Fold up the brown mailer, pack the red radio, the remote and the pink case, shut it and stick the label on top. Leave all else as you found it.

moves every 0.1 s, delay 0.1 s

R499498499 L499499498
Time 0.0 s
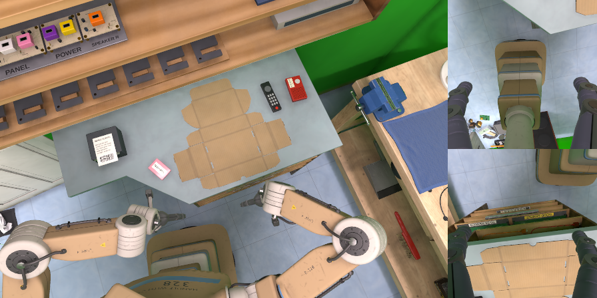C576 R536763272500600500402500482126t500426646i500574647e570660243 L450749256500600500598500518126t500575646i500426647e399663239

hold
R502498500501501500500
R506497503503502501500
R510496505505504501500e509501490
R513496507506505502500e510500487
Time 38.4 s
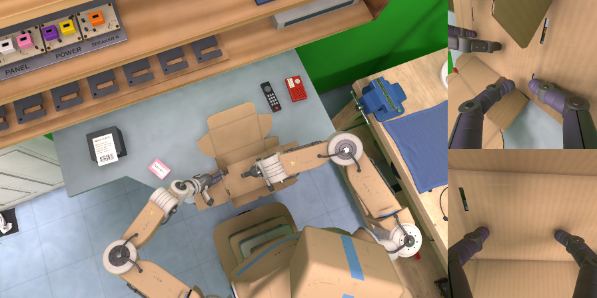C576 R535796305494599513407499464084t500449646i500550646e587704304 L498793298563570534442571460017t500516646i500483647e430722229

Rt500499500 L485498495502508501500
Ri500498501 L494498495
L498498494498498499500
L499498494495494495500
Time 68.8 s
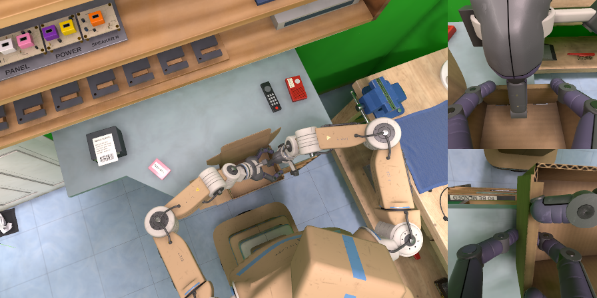C576 R553794312484598494408483464005t500488644i500509645e615707315 L551781310578554531537500407070t500544646i500458646e455734252

Rt500502499i500496498 L497518496
Ri500496498 Li500498502
Ri500497499
Rt500504499i500494498 L497517497t500498501i500498502
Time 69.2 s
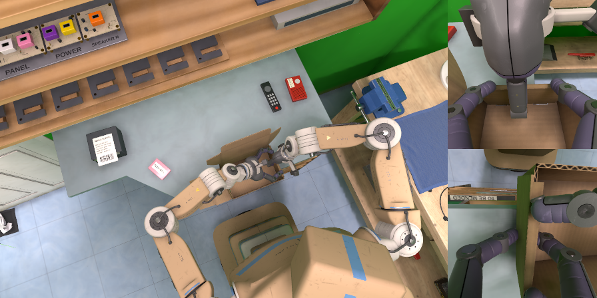C576 R553794312484598494408483464006t500487645i500510645e615707315 L551781310578554532537500407070t500544646i500458646e455734252

Rt500508497i500488495 L497510497i500498501
Rt500511496i500484493 L498503497
L498497497
L498492498
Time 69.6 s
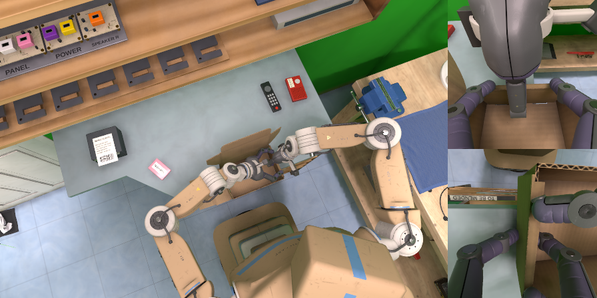C576 R553794312484598494408482464005t500489644i500510645e615707315 L551781310577556530537500407070t500543646i500457648e455733253

Ri500483492 L499492498t500499500i500499499
L501495498t500495499i500507498
Lt500491499i500515498
Lt500502500i500500499
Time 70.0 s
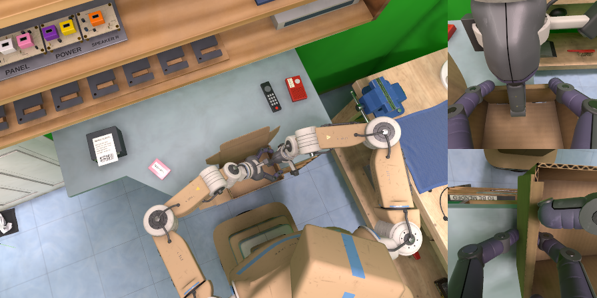C576 R553794312484598494408483464004t500489645i500510645e615706315 L551779310576557531537500407068t500541646i500457647e455731253

Li500495500
R500499499 L499500498
L498503498499500500500
L497506498
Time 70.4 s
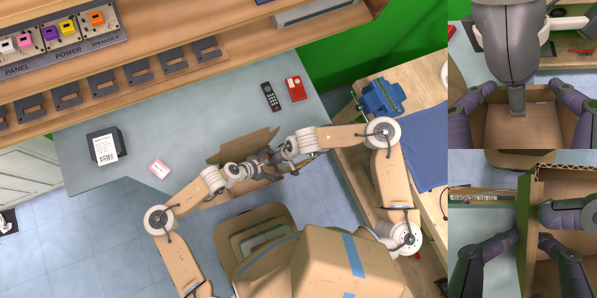C576 R553794312484598494408483464004t500489645i500510645e615706315 L551779310576557531537501407068t500542646i500458646e455731253

L498507498
L499507498
L499509498
L499511498t500501500
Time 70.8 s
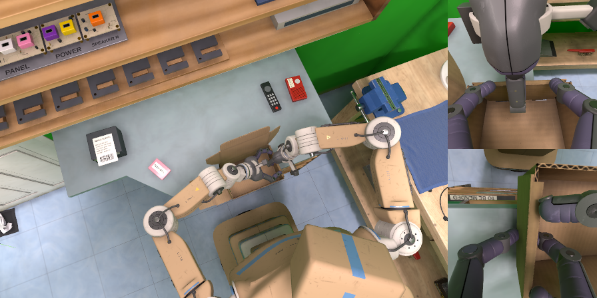C576 R553794312484598494408483464004t500489645i500510645e615706315 L550781310577557531537500407069t500543646i500457646e454733252

L501507499i500500501
L500504499i500500501
L500501499
hold
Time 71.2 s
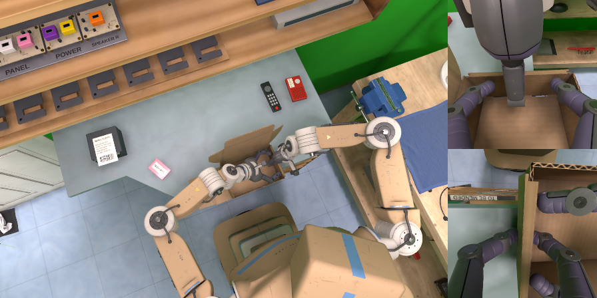C576 R553794312484598494408483464004t500488645i500509645e615706315 L550785309576557530537500407070t500544646i500457647e455735252

hold
L496499497
L492498495
L495492496
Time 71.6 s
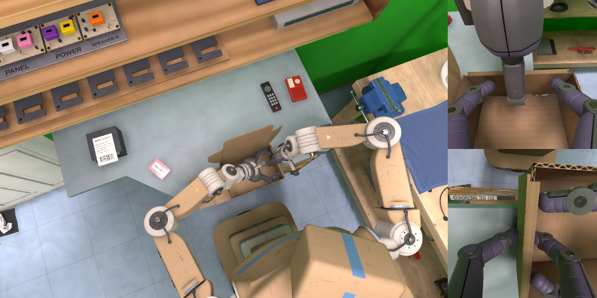C576 R553794312484598494408482464004t500488645i500509645e615706315 L549785309576557530537500407071t500544646i500457647e454735251

L499486498e498488502
L501483500e500485504
L503484500e502489504
L508489501e506495505
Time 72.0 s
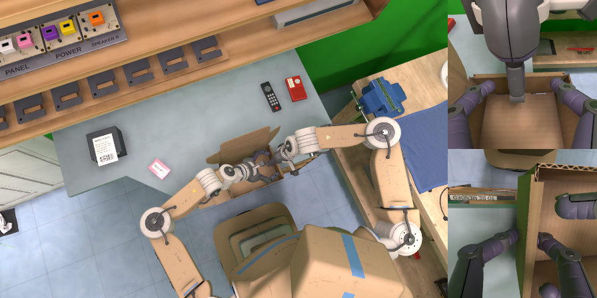C576 R553794312484598494408483464004t500489645i500509645e615707315 L547781309576557530537500407071t500544646i500457647e452731251

L510495502e510499507
L507499501e507502504
hold
L500499499
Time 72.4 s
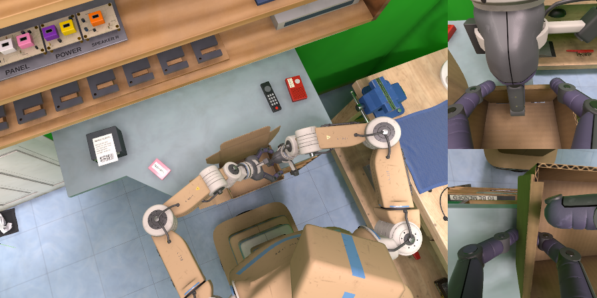C576 R553794312484598494408483464004t500489645i500509645e615706315 L551778310576557530537500407071t500544646i500457647e455730253

hold
L500499499
L500504499501501500500
L500509499
L500509499
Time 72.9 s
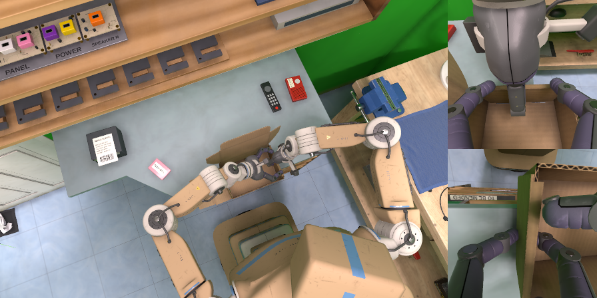C576 R553794312484598494408483464004t500488645i500509645e615706315 L551779310576557530536500407071t500544646i500457647e455731253

L500507499
L499509498
L499512498t500499500
L499513498
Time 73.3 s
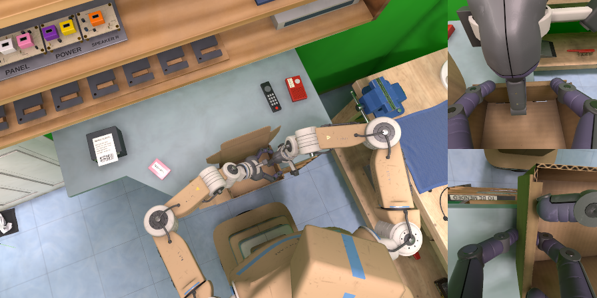C576 R553794312484598494408483464004t500488645i500509645e615707315 L551781310577556530536501407071t500544646i500457647e455733253

L499514498
L499514498
L499514498
Lt500498500
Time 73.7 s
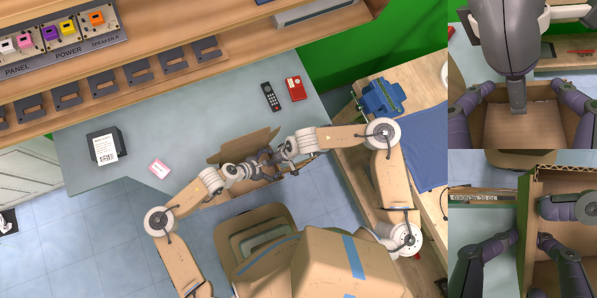C576 R553794312484599494408483464004t500489645i500509646e615707315 L550781310578555530535502406071t500544646i500457646e455733252

hold
Rt500508497i500488494 L500512498
Rt500503499i500496498 L500500498
Rt500499500i500501500 L499489497t500493501i500506501
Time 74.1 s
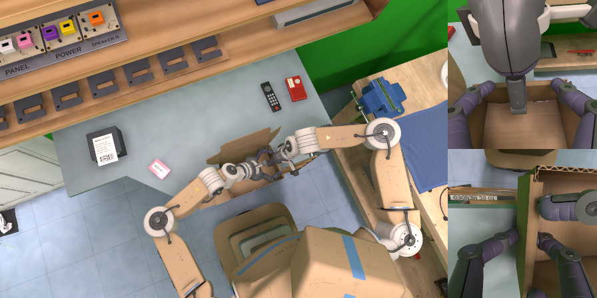C576 R553794312484599494408483464005t500489645i500510646e615707315 L550781310577555530535502406071t500544646i500457646e455733252

Rt500496500i500503500 L490484491t500487500i500512500
R501497498t500494500i500504500 L478485482i500512500
R500491498t500481501i500518500 L472490477t500496499i500506499e473491481
R500483498t500484501i500518500 L471491477500499500500t500491498i500513497
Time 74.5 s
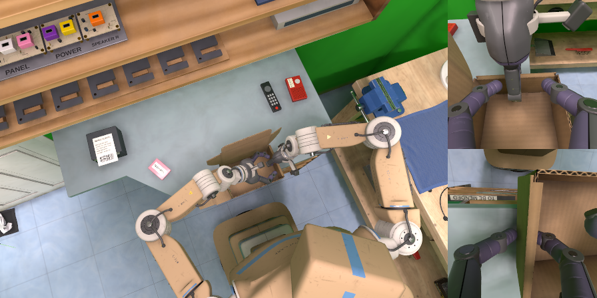C576 R553794312484598494408483464014t500484645i500514646e615706315 L544776305576557530536501407048t500532646i500467647e450730249

R500475499t500489501i500514501 L472493478500497500500t500498500i500504499
R501469499i500506500 L472494477501495499500t500493499i500510498
R499470498499504501500 L473497477502492498500t500503501i500496501
R497474497497510502500 L473499477503490498500
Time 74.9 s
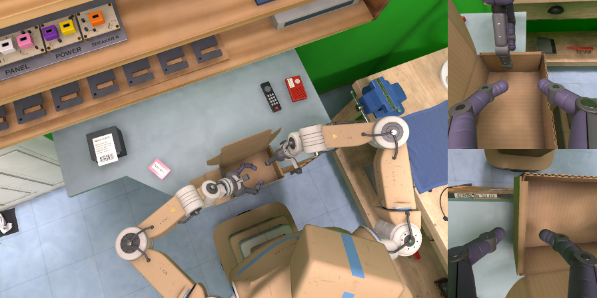C576 R553782312483598494408482465044t500470646i500530647e617701313 L531774295575556536542502409034t500527645i500476645e437729237

R493480494492522505500 L473502477503489497500i500494502
R488485491488533507500 L473503477503489497500
R485492489485537507500e510512504 L473503478502490497500
R483498488483537507500 L473504478501492496500
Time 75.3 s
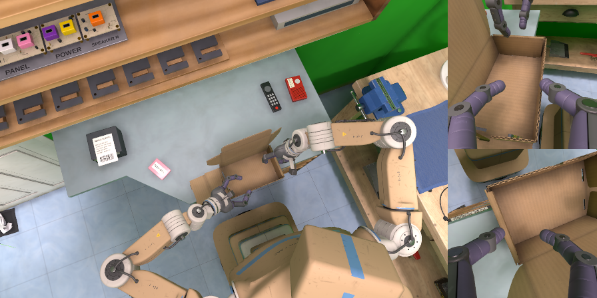C576 R548775309472596489404473504044t500469646i500530646e621700314 L518775286570551551557503418044t500530646i500470647e427732219

R481502488481537507500 L473504477499496495500
R481506489480536506500 L473504477499498494500
R484512492478535505500 L473506478500497494500
R487516495477534505500 L475509478501496494500
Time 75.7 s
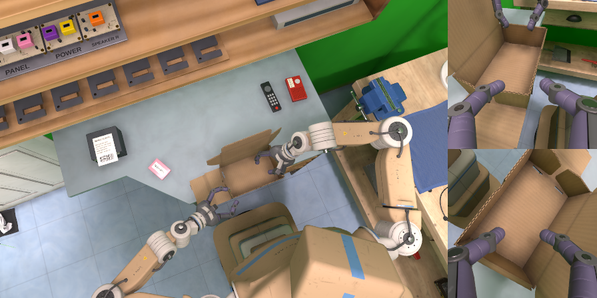C576 R539777304456588482425475562044t500469646i500530646e624709316 L506777276569546555563498422044t500530646i500470647e422732198

R489519498477532505500 L480514477503493494500
R491521500478529504500e510533499 L484520477504489495500
R492519500486517502500e504522498 L489524478506485496500
R493517500e495513499 L492528479507482497500
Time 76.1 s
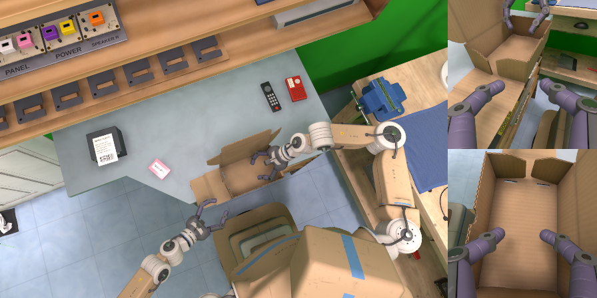C576 R534785304443579477462499592044t500469646i500530646e628724316 L497784266565537567573496431044t500530646i500470647e423731181

R494514500 L493528480506482499500
R494514499 L493529480504483501500
R497514499 L494527484503489502500
R501516500 L496523490e503515506
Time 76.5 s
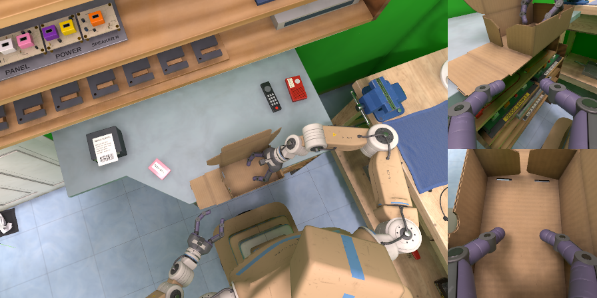C576 R530792304442578477463500593044t500469646i500530646e625729316 L493797258547532583587500451044t500530646i500470647e425738176

R502517500 L498519496
R501516499 L498514501
R502512499 L499508501
R502512499i500500501
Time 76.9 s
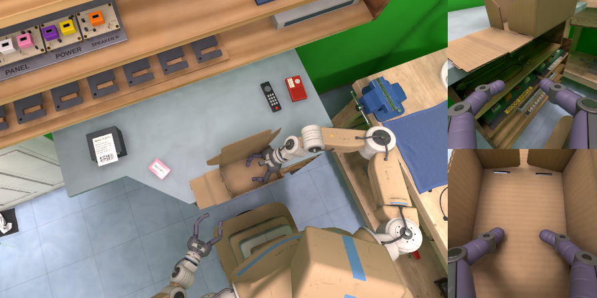C576 R530797304441577476463500593044t500469645i500530646e625733315 L491805256545531584588501452044t500530646i500470647e427744178

Rt500505499i500493499
Rt500510498i500486497
Rt500514497i500481495
Ri500482496
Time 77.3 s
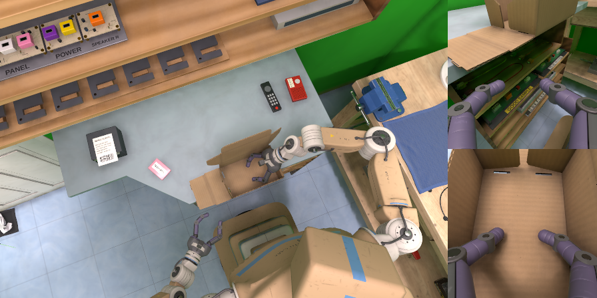C576 R530797304441577476463501593038t500470645i500524644e625733315 L491806257545531584588501452044t500530646i500470647e427744178

R502511501502501499500t500511499i500493499
Rt500506500i500504502 L501498501
Rt500503501i500509504
Rt500502501i500510503 L501499501
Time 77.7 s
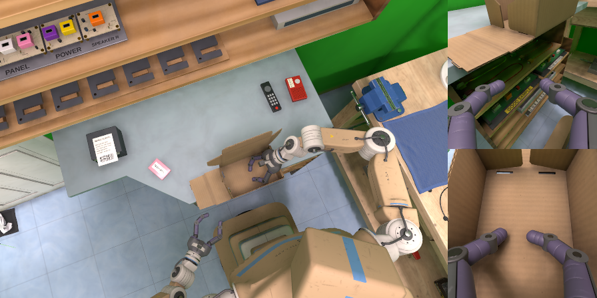C576 R530797303441577474463502593025t500472644i500514642e625733315 L491805257545531584588501452044t500530646i500470647e427744178

Rt500501501i500509503
Rt500501501i500509502
Rt500500501i500510502 L499498505
Ri500510503 L495497514
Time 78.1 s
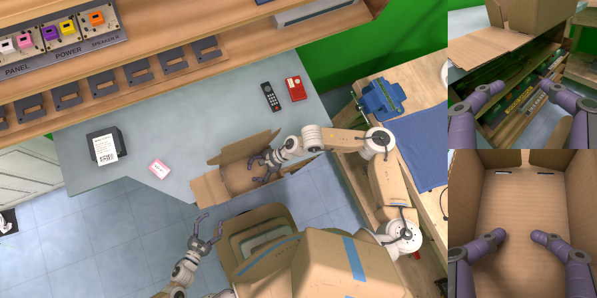C576 R530797303441577475463502593031t500471644i500518644e625733315 L491806257545531584588501452044t500530646i500470647e427744178

L492496521
Rt500500502 L491497523
Ri500509503 L493496518
L498494507499501500500
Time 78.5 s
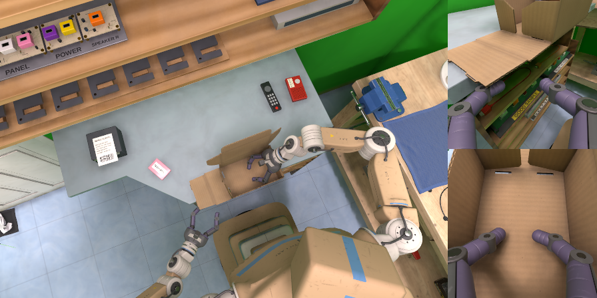C576 R530797304441577475463502593034t500470645i500520644e625733315 L488805266545531584588501452044t500530646i500470647e426744181

Rt500500501 L500490500499502500500
L499485498498504501500
L499480499498509504500
L499477500499515509500
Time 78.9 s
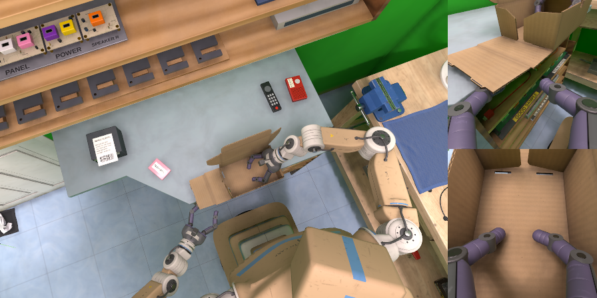C576 R530797304441577475463502593034t500470645i500521644e625733315 L487800266549533581585501448044t500530646i500470647e425740180

L499474502501522516500
L500474503504528522500
L501474506508534526500
L502475510513538528500
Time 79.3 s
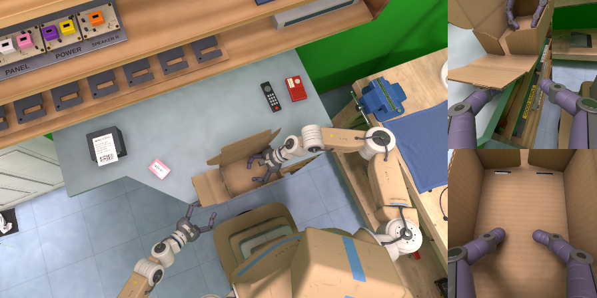C576 R530797304441577475463502593034t500470645i500521644e625733315 L487790267564546562558524422044t500530646i500470647e423729178

L502480513514535525500i500499499
L503484513514530520500
L505488512513525516500e499495530
L506489512513522514500e500494530
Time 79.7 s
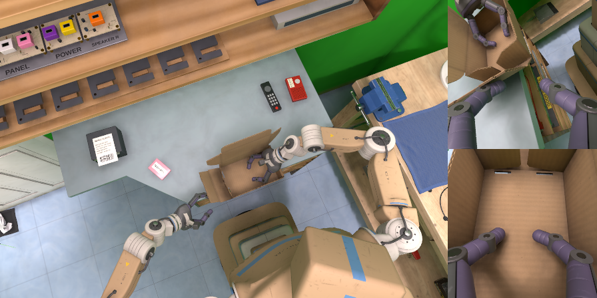C576 R530797304441577475463502593034t500470645i500521644e625733315 L488782271570559540505552415043t500530646i500471646e421727190

L507489516516525516500e502493535
L511488522521533520500i500498501e506489547
L516488527525536522500e510486552
L520489528525534521500e514483549
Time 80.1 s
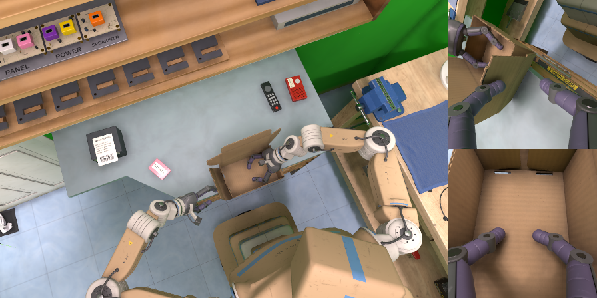C576 R530797304441577475463502593034t500470645i500521644e625733315 L491778279568568527456568441044t500530646i500470646e422723206

L522491525519526519500
L520494519507512515500
L520498514498502513500
L521503513494499514500
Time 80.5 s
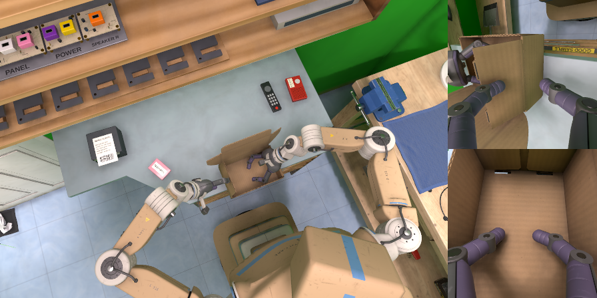C576 R530797304441577475463502593034t500470645i500521644e625733315 L499776289557579522426561473044t500530646i500470646e429716225

L520509513493499517500
L519515512492499520500i500496501
L514520509494499517500
L508524504497499510500
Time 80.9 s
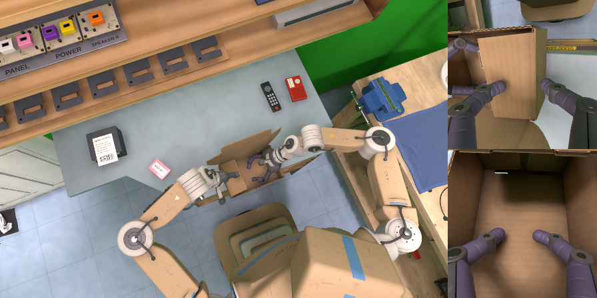C576 R530797304441577475463502593034t500470645i500521644e625733315 L507781294535593513413537467043t500530646i500471646e443709244

L502523499498499505500t500498500i500503500
L499519498498500504500t500488497i500519495
L498515499499500504500t500493499i500512498
L498511499499500504500i500508498
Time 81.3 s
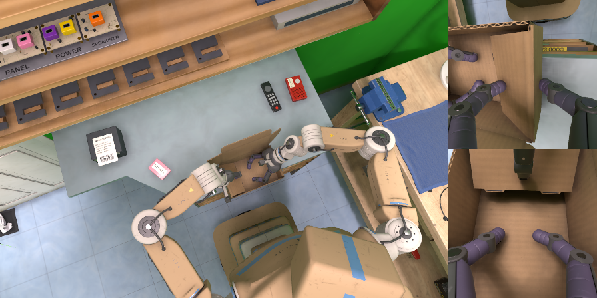C576 R530797304441577475463502593035t500470645i500521644e625733315 L507790295526596510410528466036t500527645i500474646e451711251

L499508499498500504500i500504499
L499506498498500504500t500495499i500505499
L498504498499500504500t500494499i500506500
L497502498499499503500t500493499i500507499
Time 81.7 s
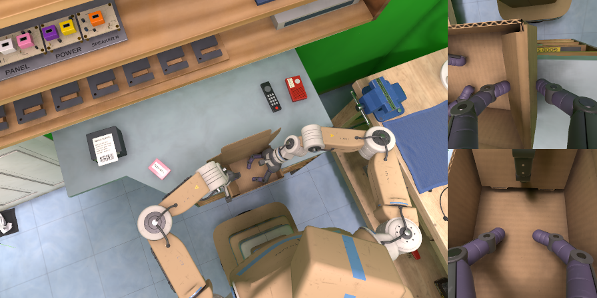C576 R530797304441577475463502593035t500470645i500521644e625733315 L506793294520598508409522466029t500524645i500478644e454712253

L498500498499499502500t500494499i500509499
L498499499499500502500t500493499i500511498
L498499499t500493498i500512497
L497498498500500501500t500492498i500513496
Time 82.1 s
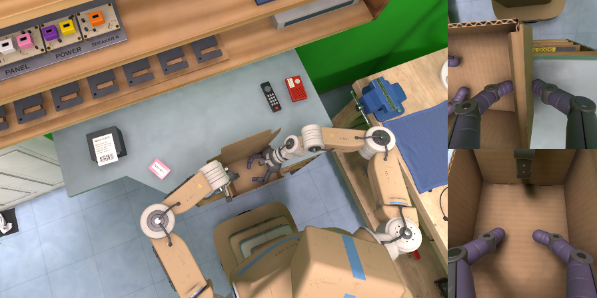C576 R530797304441577475463502593035t500470645i500521644e625733315 L505793294517598506408518465020t500519644i500482645e456711254

L496498498t500490497i500515495
L496498498i500517494
L497498498t500490497i500519493
Lt500490497i500521492
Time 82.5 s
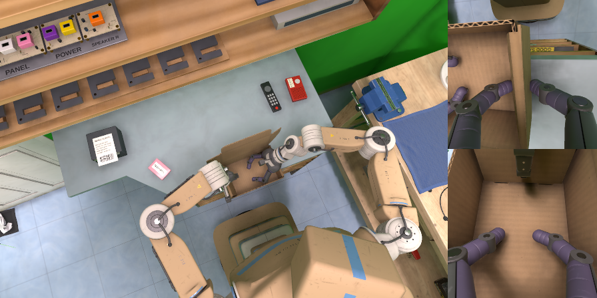C576 R530797304441576475463502593035t500470645i500521644e625733315 L505793294516598506408518465018t500516644i500482646e455711254

Lt500489496i500523491
Lt500488495i500524490
Li500525489
Lt500487494i500526488
Lt500486494i500528488
L498498498t500485493i500529486
L498496498
L498495498t500484492i500530485
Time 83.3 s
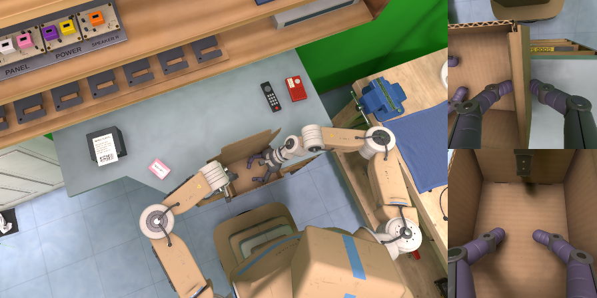C576 R530797304441576475463502593035t500470645i500521644e625733315 L505793294516598506408518465017t500515645i500482646e455711254

L498494498t500482492i500532484e500493499
Lt500481491i500533483
L498494499t500480490i500534481
Lt500479490i500535481
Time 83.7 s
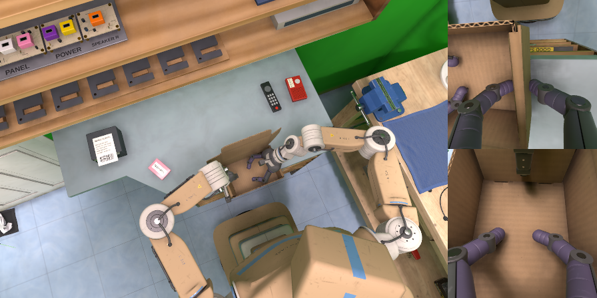C576 R530797304441576475463501593035t500470645i500521644e625733315 L504793293516598506408517465014t500515645i500484646e456709254

L499494499t500478489i500533481
Lt500477488i500528483
Lt500476487i500529482
Li500530481
R502509499 Lt500480490i500526485
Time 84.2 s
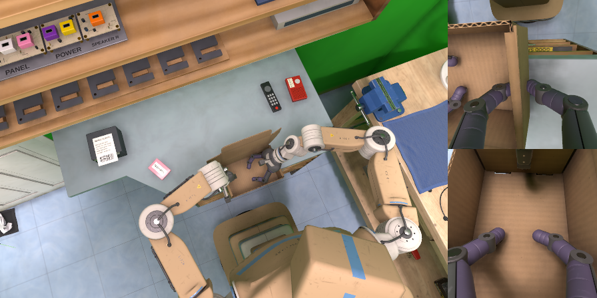C576 R530797304441577475463501593035t500470645i500521644e625733315 L504793293516599506408517465003t500512644i500492644e455709254

R502505499 Lt500483492i500522488
R501503502 L499495502t500485493i500519490
R498503509 L497496508t500486494i500518491
R495504516 L494497514t500487494i500517491
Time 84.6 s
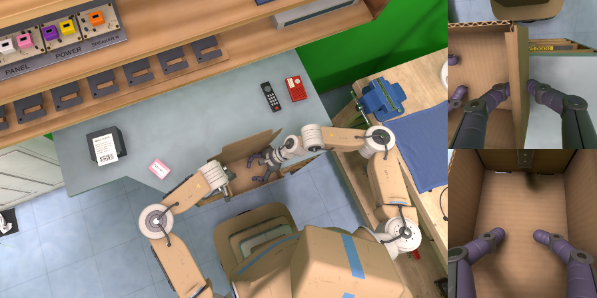C576 R530796305441577476463501593037t500469646i500522645e625733315 L504792295516598506408518465004t500512645i500491645e455709254

R492504522 L491497520i500516492
R491504525 L490497523t500488494i500515492
R491504526 L490497523i500514493
R493504523 L492497520
